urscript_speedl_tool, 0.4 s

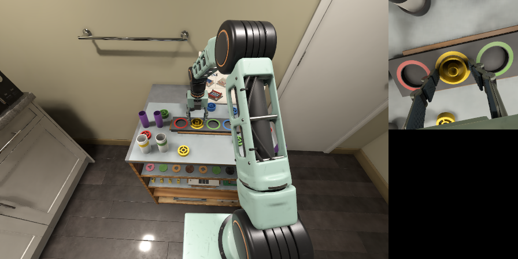R 16 630 580, 0 100 0, 100 0 0, 68. Base. Camera 686, 0 77 64, 100 0 0

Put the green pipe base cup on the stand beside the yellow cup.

speedl(in_tool([0.025, -0.055, -0.117, 0.00, 0.03, -0.11]), a=5)
rq_move(124)
set_base([0.000, 0.000, 0.000])
